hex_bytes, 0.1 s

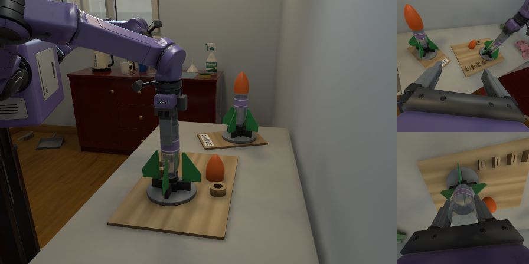R -77 304 759, 0 100 0, 18 0 98, 51. L -139 176 1178, 53 61 -59, -69 -10 -72, 94. Base. Camera 486, 0 36 93, 100 0 0

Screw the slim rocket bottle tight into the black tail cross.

800800800800800800409800800800800800800000800800800
